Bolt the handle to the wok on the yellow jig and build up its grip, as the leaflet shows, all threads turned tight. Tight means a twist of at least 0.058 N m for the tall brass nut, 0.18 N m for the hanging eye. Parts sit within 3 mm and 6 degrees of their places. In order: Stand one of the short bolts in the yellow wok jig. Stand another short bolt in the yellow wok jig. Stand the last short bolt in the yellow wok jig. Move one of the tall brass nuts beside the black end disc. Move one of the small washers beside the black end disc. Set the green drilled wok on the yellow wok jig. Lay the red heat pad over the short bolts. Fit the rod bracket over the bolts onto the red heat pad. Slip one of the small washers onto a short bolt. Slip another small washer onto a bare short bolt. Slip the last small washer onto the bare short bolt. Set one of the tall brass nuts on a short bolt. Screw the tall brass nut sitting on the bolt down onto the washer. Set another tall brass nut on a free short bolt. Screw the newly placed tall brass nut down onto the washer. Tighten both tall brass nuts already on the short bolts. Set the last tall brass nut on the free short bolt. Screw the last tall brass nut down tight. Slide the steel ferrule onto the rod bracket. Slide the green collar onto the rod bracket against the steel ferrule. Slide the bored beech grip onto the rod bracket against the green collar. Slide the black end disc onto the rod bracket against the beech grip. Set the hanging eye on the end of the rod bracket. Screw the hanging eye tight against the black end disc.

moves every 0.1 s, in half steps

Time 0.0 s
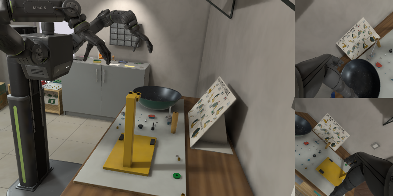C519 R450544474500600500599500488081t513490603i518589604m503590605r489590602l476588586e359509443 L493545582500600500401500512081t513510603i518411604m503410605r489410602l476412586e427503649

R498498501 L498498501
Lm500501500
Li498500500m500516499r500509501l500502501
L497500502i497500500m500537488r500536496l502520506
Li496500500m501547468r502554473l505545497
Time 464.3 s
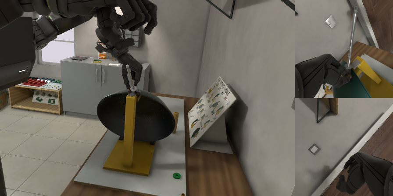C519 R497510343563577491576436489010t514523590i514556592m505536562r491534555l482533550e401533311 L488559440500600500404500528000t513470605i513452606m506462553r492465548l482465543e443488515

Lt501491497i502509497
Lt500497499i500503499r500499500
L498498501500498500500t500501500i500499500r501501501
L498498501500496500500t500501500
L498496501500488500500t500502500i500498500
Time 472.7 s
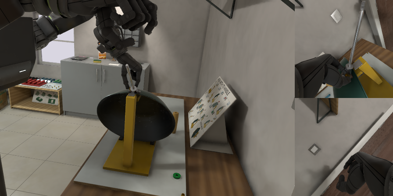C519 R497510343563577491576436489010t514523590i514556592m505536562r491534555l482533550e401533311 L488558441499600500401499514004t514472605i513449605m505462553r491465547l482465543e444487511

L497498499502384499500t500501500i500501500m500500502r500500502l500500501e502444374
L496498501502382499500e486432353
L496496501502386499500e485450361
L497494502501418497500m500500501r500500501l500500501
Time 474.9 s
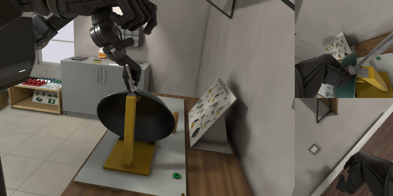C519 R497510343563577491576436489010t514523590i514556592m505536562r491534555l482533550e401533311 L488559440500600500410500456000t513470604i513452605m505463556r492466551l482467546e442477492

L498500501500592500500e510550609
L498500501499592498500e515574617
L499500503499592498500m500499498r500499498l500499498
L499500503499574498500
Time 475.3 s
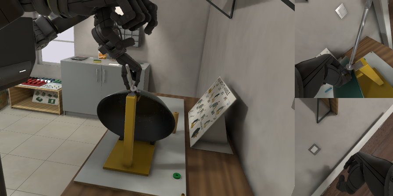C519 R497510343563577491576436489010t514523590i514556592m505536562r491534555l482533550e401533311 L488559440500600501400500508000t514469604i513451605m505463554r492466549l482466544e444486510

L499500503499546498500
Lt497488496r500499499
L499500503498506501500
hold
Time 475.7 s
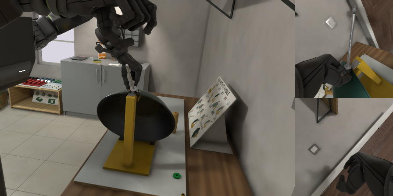C519 R497510342563577491576436489010t514523590i514556592m505536562r491534555l482533550e401533311 L488559440501600500404501529000t515469604i513452605m505462553r492465547l482465543e443489516

hold
hold
L498500504500500500500
hold
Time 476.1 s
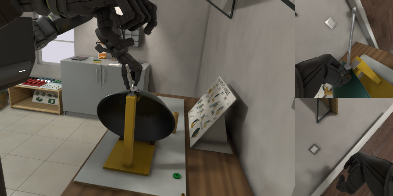C519 R497510342563577491576436489010t514523590i514556592m505536562r491534555l482533550e401533311 L488559440501600500405500530000t515469604i513452605m505462553r492465547l482465543e443489516

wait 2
Lt497490497i502509497r500499500
Lt499496499i501504499
Lt500501500i500499500r500501500
Lt500501500r500501500
Lt499502500i499499500
Lt499502500i499499500
hold
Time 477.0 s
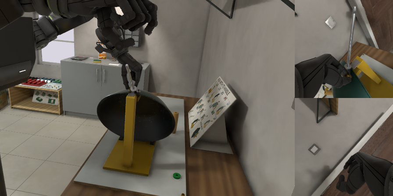C519 R497510343563577491576436489010t514523590i514556592m505536562r491534555l482533550e401533311 L488559440500600500404500529004t514473605i513449605m505462553r492465547l482465543e443489516

Lt500500499i500499499
hold
L498498501
hold
Lt498501500i500497501m500501510r500501508l501502507
Lt498496499i500502500m500501509
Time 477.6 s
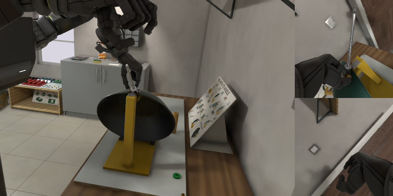C519 R497510343563577491576436489010t514523590i514556592m505536562r491534555l482533550e401533311 L488559440500600500404500529005t514473604i513447605m506464557r492466551l482467546e443489516

Lt499491497i501507498m500500505r500500504l500501504
Lt500489497i501510497m500500498r500500498l500499498
L498492504t499503501i499497501m500500502r500500501l500500501
L499474506500498500500m500500502
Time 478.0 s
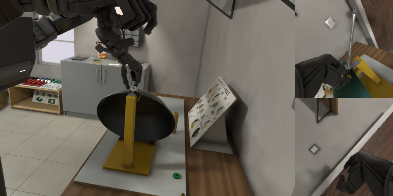C519 R497510343563577491576436489010t514523590i514556592m505536562r491534555l482533550e401533311 L488558440500600500404500529003t513472604i513449605m506464560r492466553l482467548e443489516

L501464523t499504501i499496502l500500502
L504468557499496498500m500500501l500500501
L508484591499494498500t500501500i500501500e465532581
L511504618499494498500t500499500i500501499e459554597
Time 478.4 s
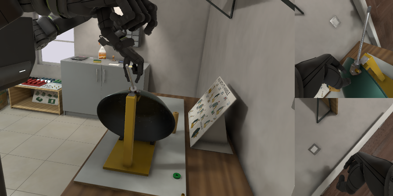C519 R497510342563577491576436489010t514523590i514556592m505536562r491534555l482533550e401533311 L489554447501600500404501527007t512475605i513447606m506464562r492466555l482467550e439490523

L512524626499494498500e456578604
L510542628501494497500e452584597
L509558621501494497500e451594585
L506572614501494497500e448588573
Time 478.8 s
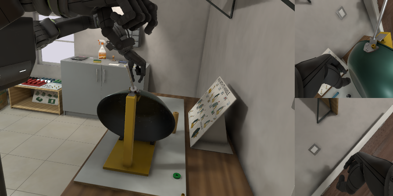C519 R497510343563577491576436489010t514523590i514556592m505536562r491534555l482533550e401533311 L491559469502600499403502524005t512474605i513448605m506464562r492466555l482467550e431503540

L502582607501494497500e447586562
L501586603501494497500e444578554
L502590600501494497500
L503596594501494497500
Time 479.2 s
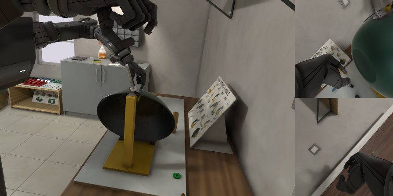C519 R497510343563577491576436489010t514523590i514556592m505536562r491534555l482533550e401533311 L492574486503600499402504521005t512474605i513448605m506464562r492466555l482467550e421517550

L502600590501494497500
L502604585501494497500
L500604584501494497500
Re501500502 L501606581500494500500e484536508
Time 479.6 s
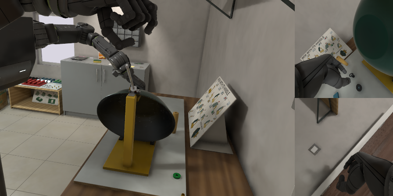C519 R497510343563577491576436489010t514523590i514556592m505536562r491534555l482533550e401533311 L493594503505600499402505517005t512474605i513448605m506464562r492466555l482467550e415524554

L501606581500492500500
L501606581501492497500
L500604577501494497500
L500598565501494497500
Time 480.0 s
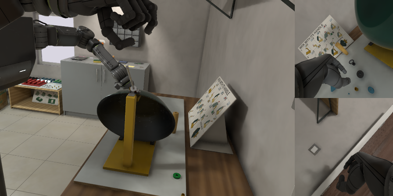C519 R497510343563577491576436489010t514523590i514556592m505536562r491534555l482533550e401533311 L494612516505600499401505513005t512474605i513448605m506464562r492466555l482467550e414530555

L501588548
L500572529
L499550513
L498528504
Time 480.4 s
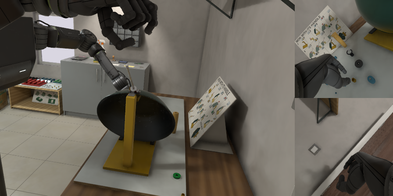C519 R497510343563577491576436489010t514523590i514556592m505536562r491534555l482533550e401533311 L494624521506600499401506512005t512474605i513448605m506464562r492466555l482467550e417534553

hold
hold
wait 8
L499498498
L498498497
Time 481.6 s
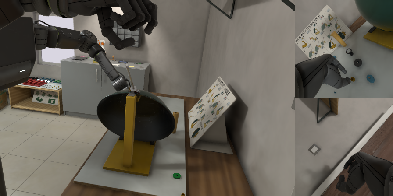C519 R497510343563577491576436489010t514523590i514556592m505536562r491534555l482533550e401533311 L494625521506600499401506512005t512474605i513448605m506464562r492466555l482467550e418534552

hold
L499498498
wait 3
Lt500503500i500498500
hold
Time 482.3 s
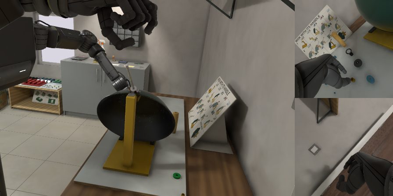C519 R497510343563577491576436489010t514523590i514556592m505536562r491534555l482533550e401533311 L494625521506600499401506512005t512474605i513448605m506464562r492466555l482467550e418534552

Lt500502500
hold
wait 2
L494512499
L492526498500502500500
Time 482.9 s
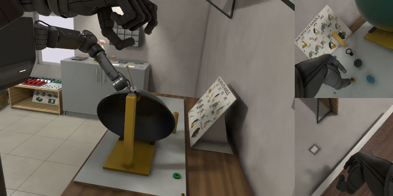C519 R497510343563577491576436489010t514523590i514556592m505536562r491534555l482533550e401533311 L494625521506600499401506512009t512476605i513446605m506464562r492466555l482467550e418535552

L490534499
L493532500
L494520499
hold
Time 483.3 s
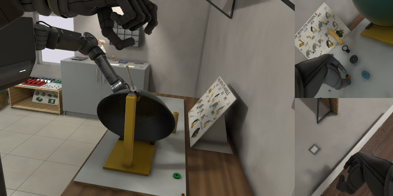C519 R497510343563577491576436489010t514523590i514556592m505536562r491534555l482533550e401533311 L493630521506600499401506513009t512476605i513446605m506464562r492466555l482467550e419537551

hold
hold
hold
hold
Lt500496500i500502500
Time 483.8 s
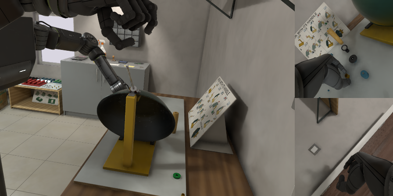C519 R497510343563577491576436489010t514523590i514556592m505536562r491534555l482533550e401533311 L493631521506600499401506513009t512476605i513446605m506464562r492466555l482467550e419538551

Lt500494500i500504500
Lt500494500i500504500
Lt500494500i500504500
Lt500494500i500505500
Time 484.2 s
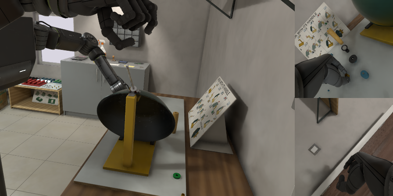C519 R497510343563577491576436489010t514523590i514556592m505536562r491534555l482533550e401533311 L493631521506600499401506513001t512470605i513449605m506464562r492466555l482467550e419538551

Lt500498499i500501499
L498500501t501494498i501506498m500500499r500500499l500500499
Lt501494497m500500497r500500498l500500498
Lt501493498i501507498
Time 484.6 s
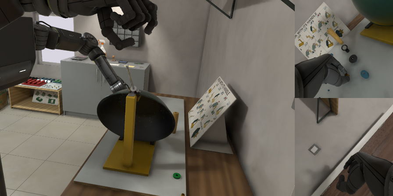C519 R497510343563577491576436489010t514523590i514556592m505536562r491534555l482533550e401533311 L493631521506600499401506513000t512469605i513450605m506464562r492466555l482467549e419538551

Lm500500497r500500498l501500498
Lm500500497r500500498l501500498
Lr500500498
hold
Lm500500498r499499498l500499499
hold
L499488498
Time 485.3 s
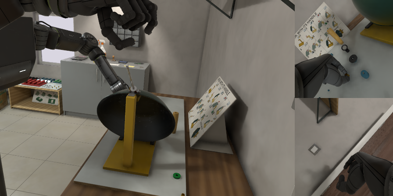C519 R497510343563577491576436489010t514523590i514556592m505536562r491534555l482533550e401533311 L493631521506600499401506513000t512469605i513450605m506463556r492466550l482466546e419538551

L499468498
L501440487
L502414470500502500500e484462513
L504396449500504500500e489462509
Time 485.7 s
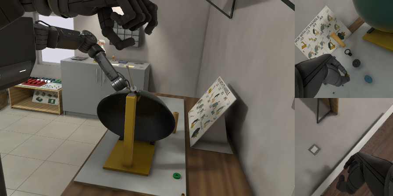C519 R497510343563577491576436489010t514523590i514556592m505536562r491534555l482533550e401533311 L494623519506600499401506513000t512469605i513450605m506463556r491466550l482466545e417534553

L506388433e494464506
L507386423500506500500e502466503
L507386421e508472497
L509386420500506500500e516474494
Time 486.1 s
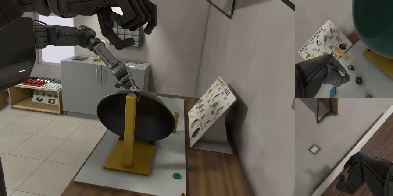C519 R497510343563577491576436489010t514523590i514556592m505536562r491534555l482533550e401533311 L495604507506600499401506515000t512469605i513450605m506463556r491466550l482466545e416528554

L509386420498506501500e519472489
L509384420498506501500e527470487
L509384420500506500500e534468482
L505386417500504500500e539460476
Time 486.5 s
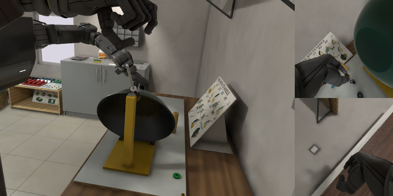C519 R497510343563577491576436489010t514523590i514556592m505536562r491534555l482533550e401533311 L497584494506600499402506518000t512469605i513450605m506463556r491466550l482466545e420523552

L504388416500504500500
L499392412
L496396407
L493404399
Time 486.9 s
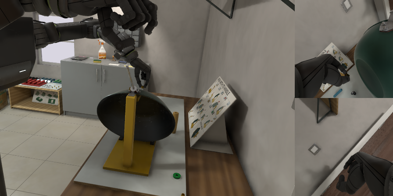C519 R497510343563577491576436489010t514523590i514556592m505536562r491534555l482533550e401533311 L498566479506600499402506520000t512469605i513450605m506463556r491466550l482466545e428516546

L491418388e564442433
L491434379
L493450370
L495466369
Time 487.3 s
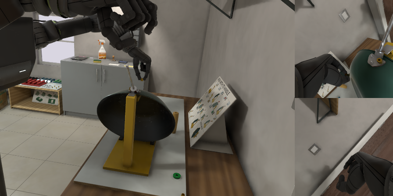C519 R497510343563577491576436489010t514523590i514556592m505536562r491534555l482533550e401533311 L497555462506600499402506520000t512469605i513450605m506463556r491466550l482466545e439507534

L495478374
L495494395e551480414
L495514431e534492439
L497524466
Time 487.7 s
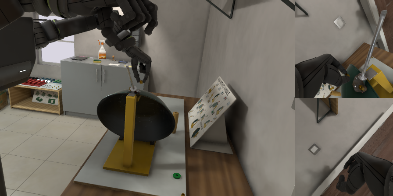C519 R497510342563577491576436489010t514523590i514556592m505536562r491534555l482533550e401533311 L496552440506600499402506520000t512469605i513450605m506463556r491466550l482466545e448503519

hold
hold
hold
hold
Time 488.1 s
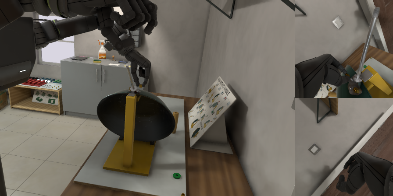C519 R497510343563577491576436489010t514523590i514556592m505536562r491534555l482533550e401533311 L496555439506600499402506520000t512469605i513450605m506463556r491466550l482466545e449503517

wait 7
L497500502
hold
hold
hold
L492504503
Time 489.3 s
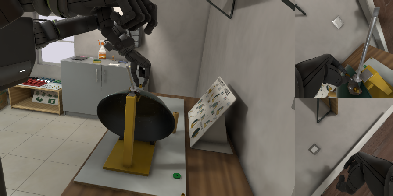C519 R497510343563577491576436489010t514523590i514556592m505536562r491534555l482533550e401533311 L496555439506600499402506520000t512469605i513450605m506463556r491466550l482466545e449503518

L486508504497500499500
L486510504
L492508503
L497506502
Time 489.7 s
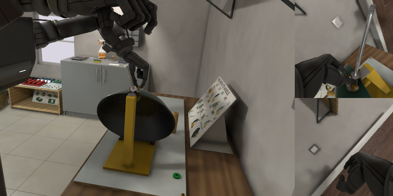C519 R497510343563577491576436489010t514523590i514556592m505536562r491534555l482533550e401533311 L494556439506600498402506520000t512469605i513450605m506463556r491466550l482466545e449504519

hold
L497504499
hold
L497502502
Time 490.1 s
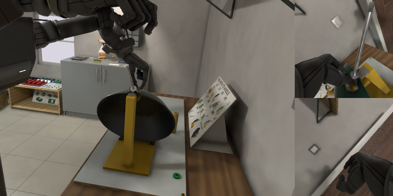C519 R497510343563577491576436489010t514523590i514556592m505536562r491534555l482533550e401533311 L494557439506600498402506520000t512469605i513450605m506463556r491466550l482466545e449505519

hold
L497500502
L498500501
hold
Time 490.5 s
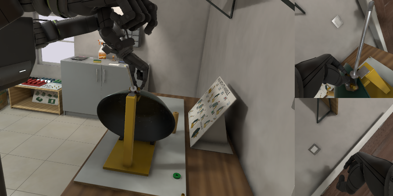C519 R497510343563577491576436489010t514523590i514556592m505536562r491534555l482533550e401533311 L494558439506600498402506520000t512469605i513450605m506463556r491466550l482466545e449505519

hold
hold
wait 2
L497498502500522500500
L497498502500544500500
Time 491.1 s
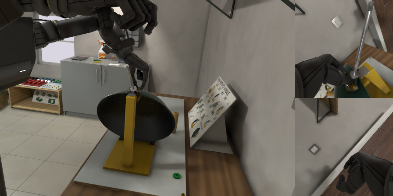C519 R497510343563577491576436489010t514523590i514556592m505536562r491534555l482533550e401533311 L494558439506600498403506523000t512469605i513450605m506463556r491466550l482466545e449505519

L498498504500558500500
L499498503499564498500e483514533
L499498503499564498500
L499498503499564498500
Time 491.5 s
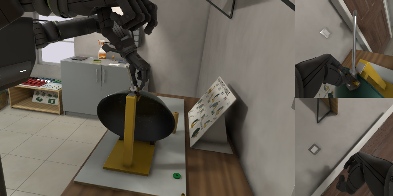C519 R497510343563577491576436489010t514523590i514556592m505536562r491534555l482533550e401533311 L494558439505600496417506555000t513469605i513450605m506463556r491466550l482466545e446508525

L499500503500564500500
L499500503500564500500
L499498503500566500500
L499498503499562498500
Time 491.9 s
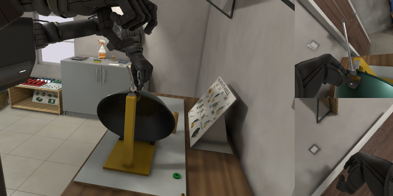C519 R497510343563577491576436489010t514523590i514556592m505536562r491534555l482533550e401533311 L494558439503600495439506579000t513469605i513450605m506463556r491466550l482466545e445511527

L498498501497544499500
L498498501497524499500
hold
hold
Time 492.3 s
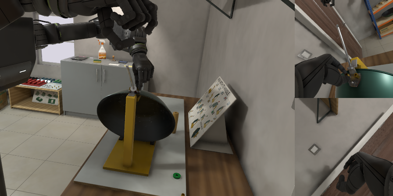C519 R497510343563577491576436489010t514523590i514556592m505536562r491534555l482533550e401533311 L495558440501600493460507591000t513469605i513450605m506463556r491466550l482466545e446514527

hold
hold
L497500499508498502500t500497499i501503499
L498500497514496503500t500501500i500501500e510478479
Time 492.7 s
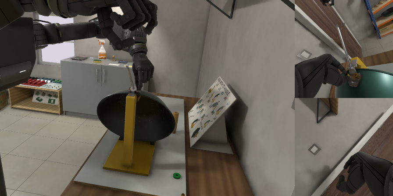C519 R497510343563577491576436489010t514523590i514556592m505536562r491534555l482533550e401533311 L495558440501600494460506591000t513469605i513450605m506463556r491466550l482466545e446514527

L498498497514494503500i500499500
L499498498508488502500t500502500i500498500
L498498501503458501500t500502500i500497500
L498498501500422500500
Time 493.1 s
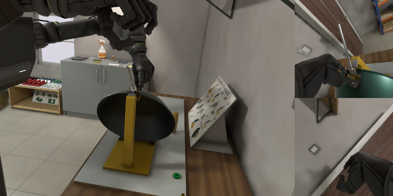C519 R497510343563577491576436489010t514523590i514556592m505536562r491534555l482533550e401533311 L495558439500600501447499585004t513472605i513448605m506463555r491466550l482466545e447510525

L497498502500396500500i499500500
L496498501499384498500t500502500i500501500m500501503r500500502l500500501
L497496499499382498500t500501500i500501500r500501503l500501502e516454444
L499496498499386498500m500501503e519452432
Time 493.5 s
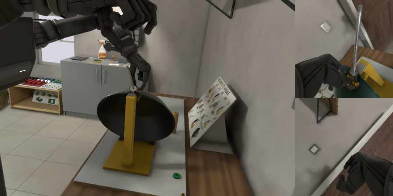C519 R497510343563577491576436489010t514523590i514556592m505536562r491534555l482533550e401533311 L494558439499600500406499535005t513473605i513448605m506464558r491466552l482467547e447503520

L500496500501418497500r500500502l500501502
L498498501501456497500m500500502r500500502
Ll500500501
Lm500500502r500500502l501500501
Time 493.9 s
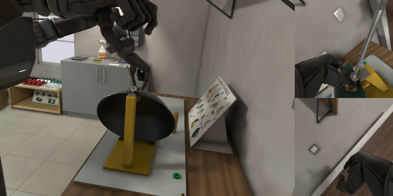C519 R497510343563577491576436489010t514523590i514556592m505536562r491534555l482533550e401533311 L495558439500600500400500508004t513473605i513448605m506465560r491466554l482467549e449499513

Ll501500501
Lm499499501l500500501
Lt500493500i501505500m499499502l500500501
hold
